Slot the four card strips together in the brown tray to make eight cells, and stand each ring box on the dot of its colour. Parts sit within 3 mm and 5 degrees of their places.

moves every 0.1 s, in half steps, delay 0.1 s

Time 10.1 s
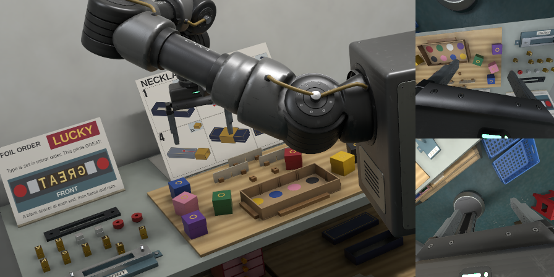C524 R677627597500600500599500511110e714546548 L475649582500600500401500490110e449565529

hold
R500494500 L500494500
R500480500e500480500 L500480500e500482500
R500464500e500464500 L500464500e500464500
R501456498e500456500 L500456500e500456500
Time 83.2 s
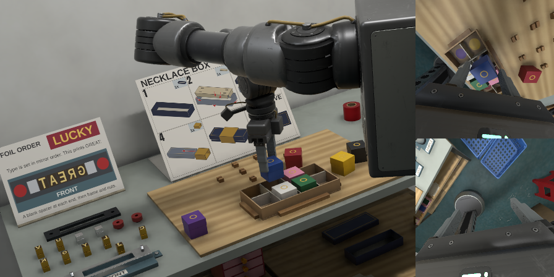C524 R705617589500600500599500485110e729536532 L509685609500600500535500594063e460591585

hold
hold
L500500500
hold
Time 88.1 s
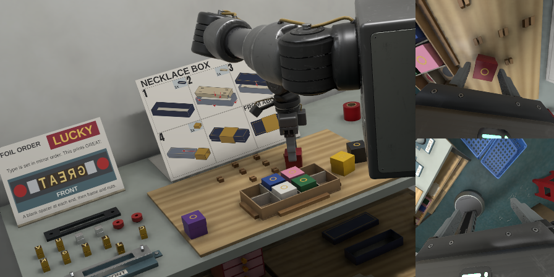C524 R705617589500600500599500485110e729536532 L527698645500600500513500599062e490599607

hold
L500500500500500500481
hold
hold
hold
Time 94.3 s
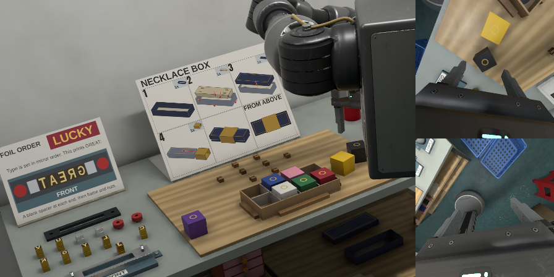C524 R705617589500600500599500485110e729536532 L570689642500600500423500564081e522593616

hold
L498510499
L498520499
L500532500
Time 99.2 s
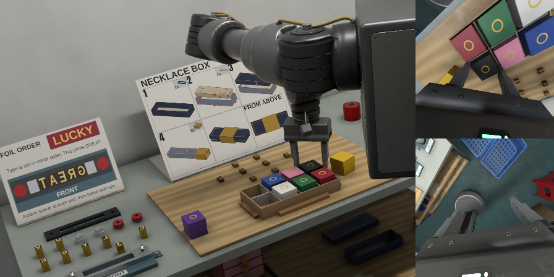C524 R705617589500600500599500485110e729536532 L536698622500600500406499535063e486599605

hold
hold
L500498500
L500486500
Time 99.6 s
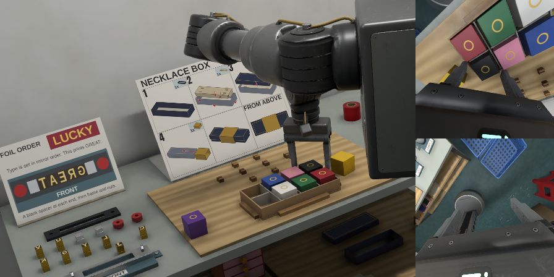C524 R705617589500600500599500485110e729536532 L536698622500600501406500535075e485599605

L501468498
L511448502500512500500
L524438507499526502500
L553452518499542502500e550460526
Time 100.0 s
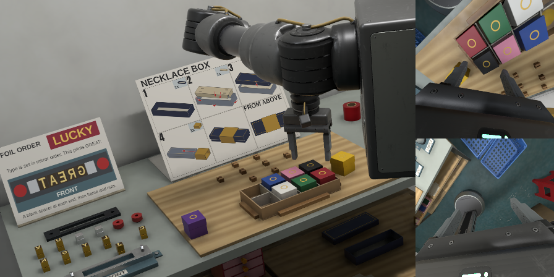C524 R705617589500600500599500485110e729536532 L538688622500600501410500543075e486593605

L577474525500554500500
L582498525500554500500
L569514522500546500500
L543522514500530500500
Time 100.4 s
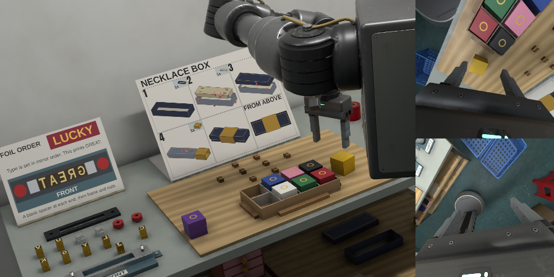C524 R706617589500600500599500485110e729536532 L554686627500600500432500573075e501591612

L522522507500516500500
L506514502
hold
hold
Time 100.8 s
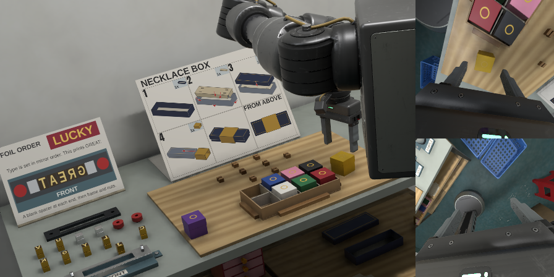C524 R705617589500600500599500485110e729536532 L557689628500600500437500578075e505593613

hold
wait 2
L500510500500502500487
L501520498
L501532496
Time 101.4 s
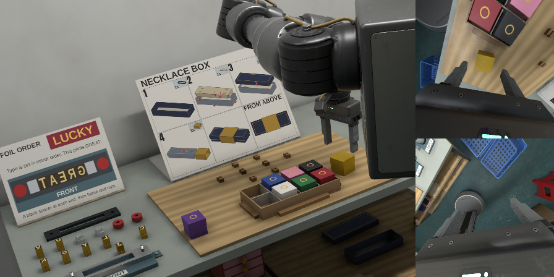C524 R705617589500600500599500485110e729536532 L557691628500600500438500578075e505594613

L499538497
L499532497
L500522500
hold
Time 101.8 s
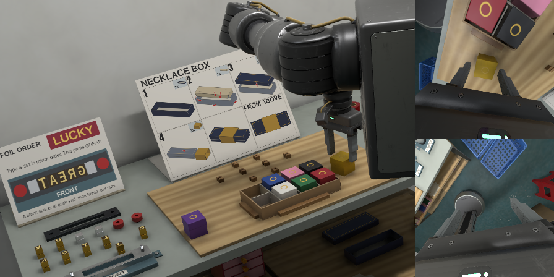C524 R705617589500600500599500485110e729536532 L557697627500600500438500578062e506598613

L498504499
hold
hold
L500498500500500500481
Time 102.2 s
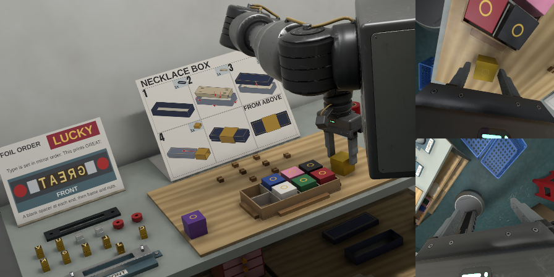C524 R705617589500600500599500485110e729536532 L557698627500600500438500578062e506599613

hold
hold
L500500500
L500498500
L500484500e502482501
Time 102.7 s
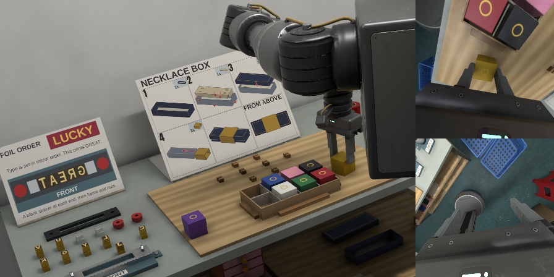C524 R705617589500600500599500485110e729536532 L557698627500600500438500578045e506599613

L500464500
L498436499
L489418495
L453426481500504500500
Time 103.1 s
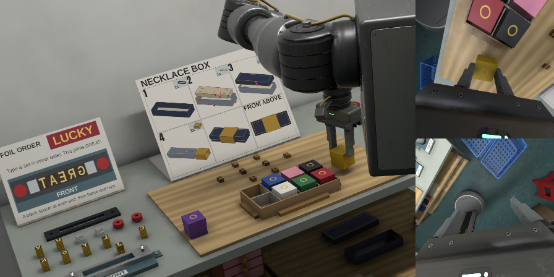C524 R705617589500600500599500485110e729535532 L556689627500600500438500578045e503591612

L416448464500510500500
L391476451498514499500e392478450
L383492451498514499500e394486442
L385500450500514500500
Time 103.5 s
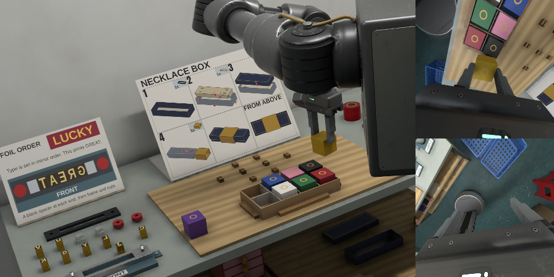C524 R705617589500600500599500485110e729536532 L539679620500600500443500582045e482585603

L388498452500514500500
L387502449499514502500
L386502451499514502500
L397510456499514502500
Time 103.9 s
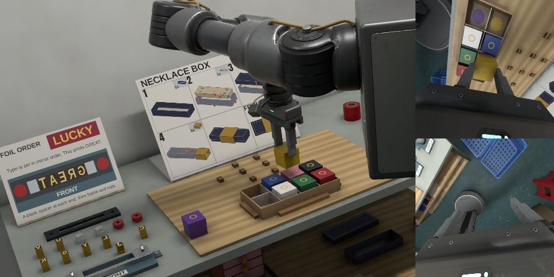C524 R705617589500600500599500485110e729536532 L514679610500600500452500588045e461587585

L415520462500510500500
L443526477500506500500
L472526488
L492518497499500502500
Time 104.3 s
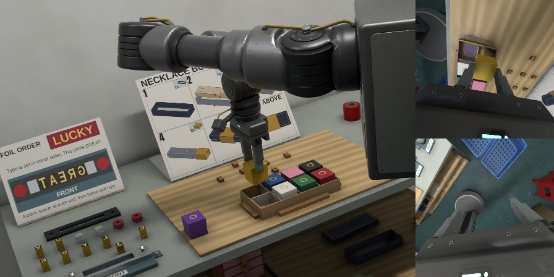C524 R705616589500600500599500485110e729536532 L499684603501600500458500591045e451591574

L498510499
hold
hold
hold
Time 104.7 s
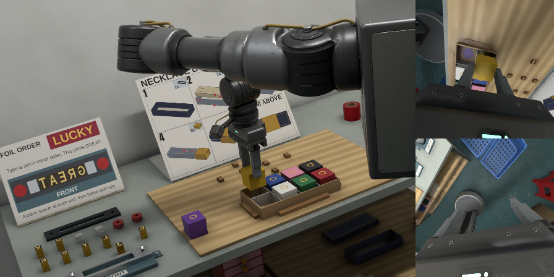C524 R705617589500600500599500485110e729536532 L498686603500600500458500591045e452591574

hold
hold
hold
hold
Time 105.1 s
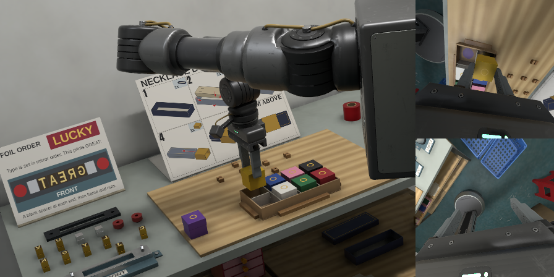C524 R705617589500600500599500485110e729536532 L498686603500600500458500591045e452591574

hold
L500512500e504498505
L501528503
L501544503
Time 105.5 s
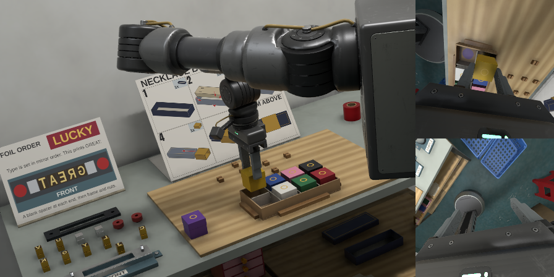C524 R705617589500600500599500485110e729536532 L498687603500600500458500591045e452591575

L500552500
L498544499
L500528500
L500512500
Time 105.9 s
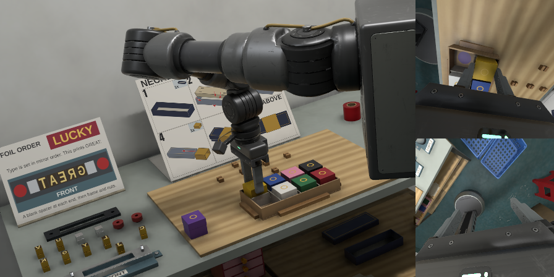C524 R705617589500600500599500485110e728536532 L498697603500600500458500591045e454595577

hold
hold
hold
L500502500500502500536
hold
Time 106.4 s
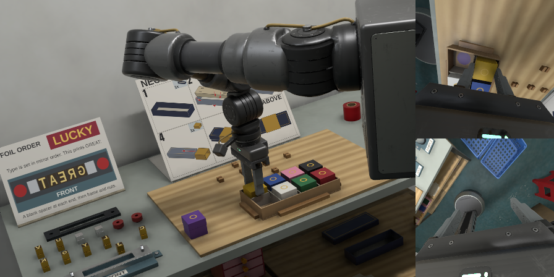C524 R705617589500600500599500485110e728536532 L498698603500600500458500591045e454596577

hold
hold
hold
hold
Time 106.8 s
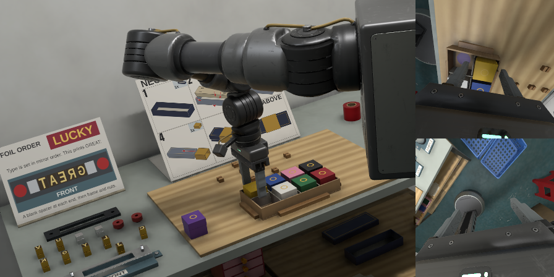C524 R705617589500600500599500485110e728536532 L498698603500600500459500591081e454596577

L500496500
L500482500
L497464498500498500500
L481444485500488500500
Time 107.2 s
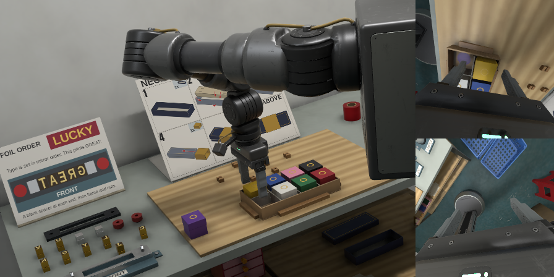C524 R705617589500600500599500485110e728536532 L498695603500600500459500591081e453594576

L458436470500474500500
L429454448500458500500
L407478431500444500500
L395496423500436500500
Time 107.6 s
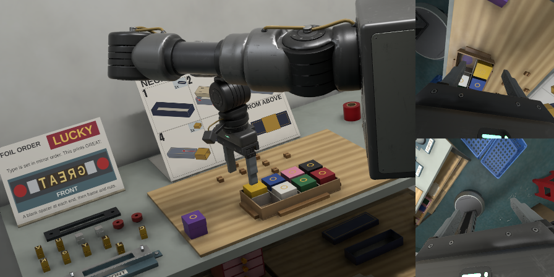C524 R705617589500600500599500485110e728536532 L487685596500600500439500579081e442593556

L397504424500438500500
L405510430500442500500
L418514439500452500500e485506399
L443520460499470502500e495498439
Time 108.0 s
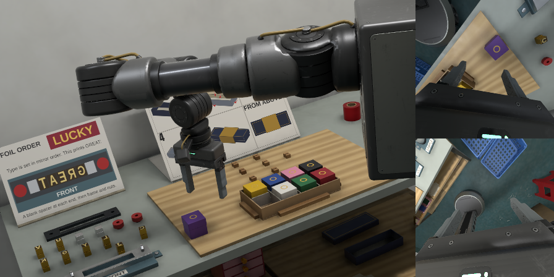C524 R705617589500600500599500485110e729536532 L466686580501600501411500545081e436597530

L468522479499486502500
L487516494
hold
hold
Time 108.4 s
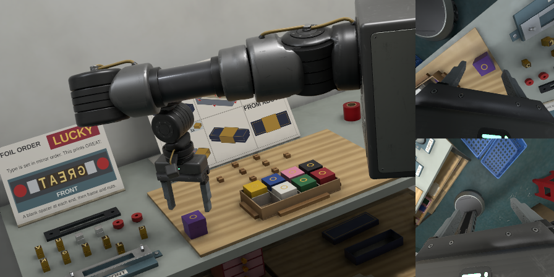C524 R705617589500600500599500485110e729536532 L460689576500600500407500536081e436597526

hold
hold
hold
hold
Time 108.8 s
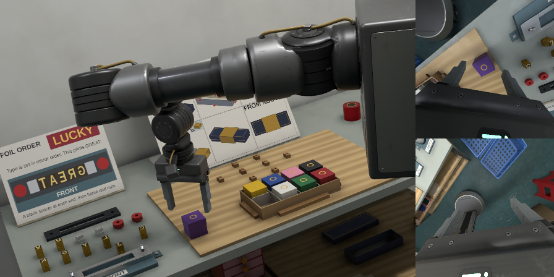C524 R705617589500600500599500485110e729536532 L460689576500600500407500536081e436597526

L502508501
L501518503
L501532503
L501538503
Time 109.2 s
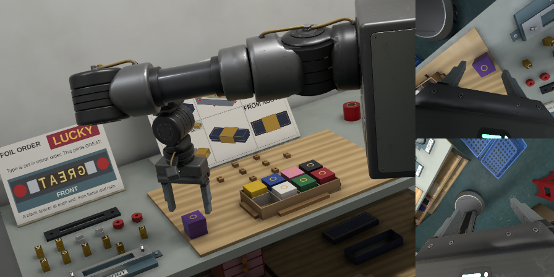C524 R705617589500600500599500485110e729536532 L460691576500600500407500536081e436597527

L499532502
L500522500
L500510500
hold
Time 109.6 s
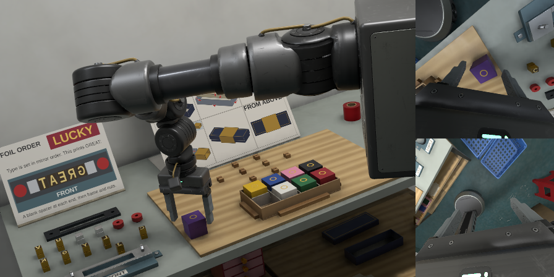C524 R705617589500600500599500485110e729536532 L460698577500600500407500536081e436597531

hold
hold
L500500500500500500481
hold
hold
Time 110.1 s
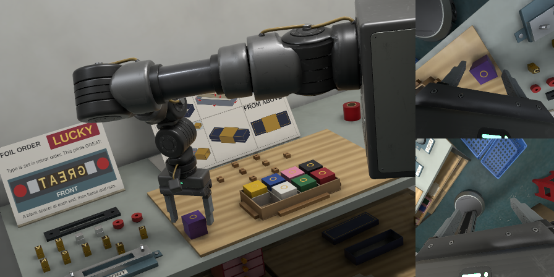C524 R705617589500600500599500485110e729536532 L460698577500600500407500536079e436597531

hold
L501496498
L500482500
L502462501
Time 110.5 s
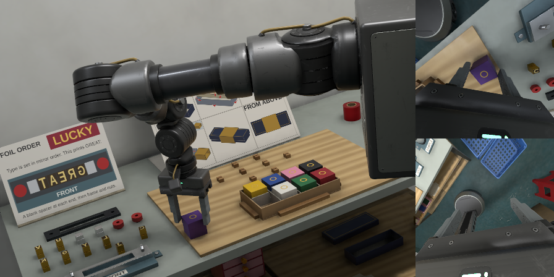C524 R705617589500600500599500485110e729536532 L460698577500600500407500536063e436597531

L506432502
L518412505
L557424516
L598456529
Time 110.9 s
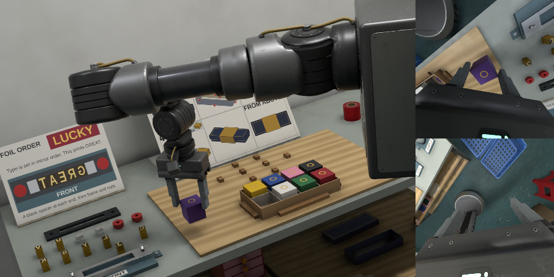C524 R705617589500600500599500485110e729536532 L463683577500600501407500536063e436595529

L620482539498498499500
L627496541
L623506539498498499500
L613512532
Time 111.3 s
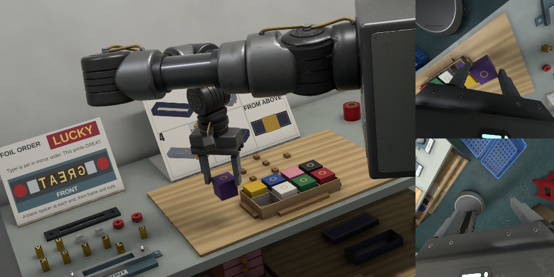C524 R705617589500600500599500485110e729536532 L488680585500600500406500535063e442594556

L582522521
L552530513e533506563
L522524507
L505512503
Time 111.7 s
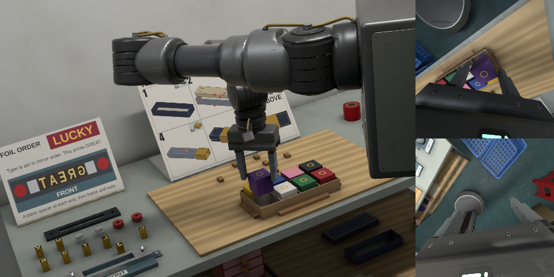C524 R705617589500600500599500485110e729536532 L503684589500600500406500535063e449595571

L498504499
hold
hold
hold
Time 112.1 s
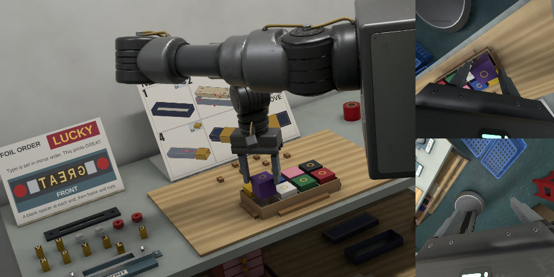C524 R705617589500600500599500485110e729536532 L503685589500600500406500535063e450596572

hold
hold
hold
L500512500
L500528500
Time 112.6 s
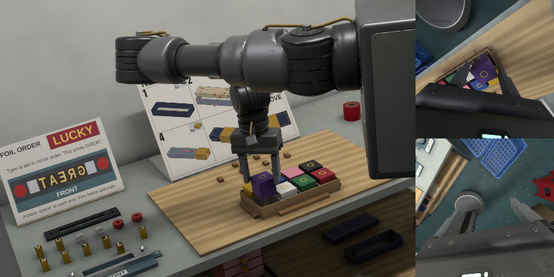C524 R705617589500600500599500485110e729536532 L503686589500600500406500535063e450596572

L500544500
L500552500
L498544499
L500528500
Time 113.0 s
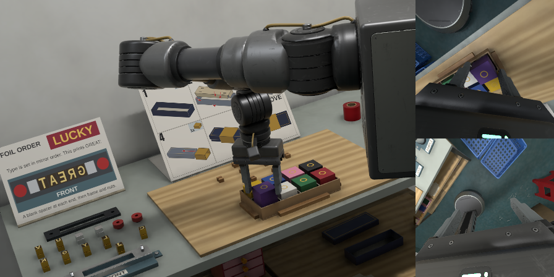C524 R705617589500600500599500485110e729536532 L503694589500600500406500535063e451600573

L500512500
hold
hold
hold
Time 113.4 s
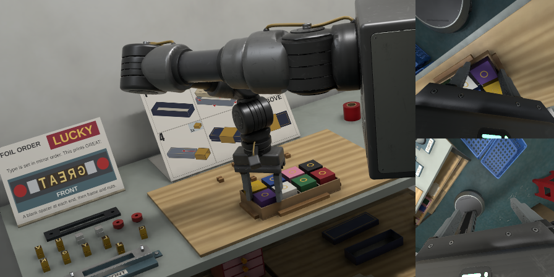C524 R705617589500600500599500485110e729536532 L503698589500600500406500535063e451602573

L500500500500500500518
hold
hold
hold
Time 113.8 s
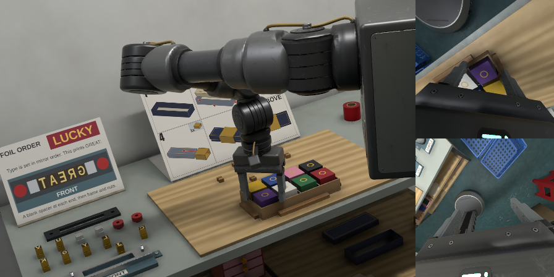C524 R705617589500600500599500485110e729536532 L503698589500600500406500535081e451602573

L500490500
L500474500
L505446503
L511416512e502452508
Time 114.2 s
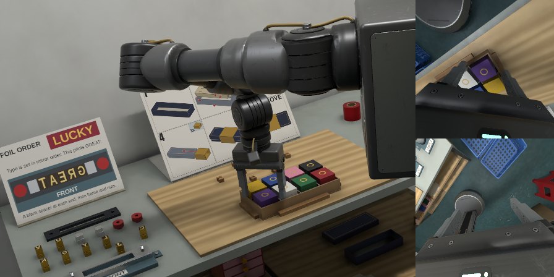C524 R705617589500600500599500485110e729536532 L503694589500600500406500535081e451601573

Re501500498 L528406530e521428533
L549410556e546418561
L562426573e566420575
L565440579
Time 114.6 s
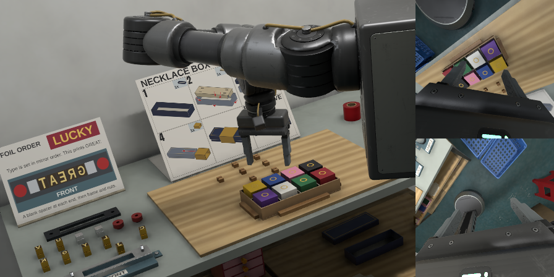C524 R705617588500600500599500485110e729536532 L511675598501600500406500535081e455588579

L553456564
L537472542e540464534
L519484522e528466519
L506494509
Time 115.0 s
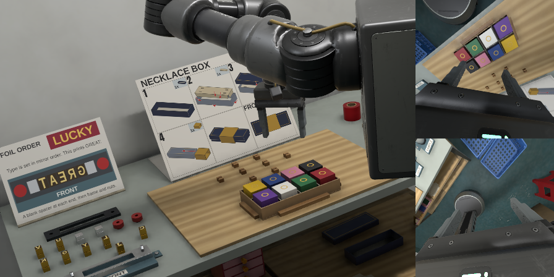C524 R705617589500600500599500485110e728536532 L521667610500600500406500535081e467577590

hold
hold
hold
hold
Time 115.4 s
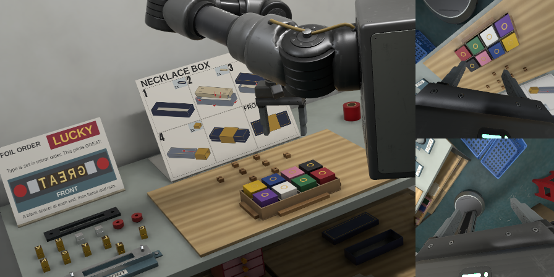C524 R705617589500600500599500485110e729536532 L521667610500600500406500535081e469575591

hold
hold
hold
hold
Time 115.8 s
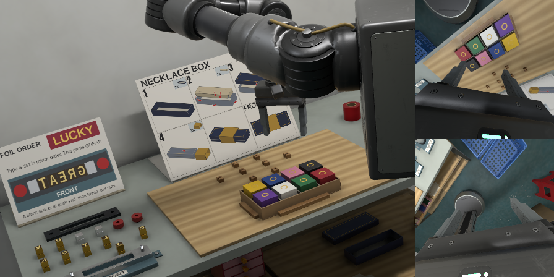C524 R705617589500600500599500485110e729536532 L521667610500600500406500535081e469575591

hold
hold
hold
hold
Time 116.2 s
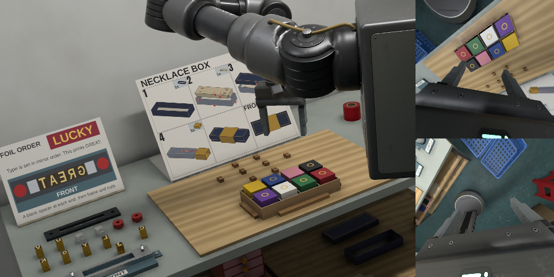C524 R705617589500600500599500485110e729536532 L521667610500600500406500535081e469575591

done
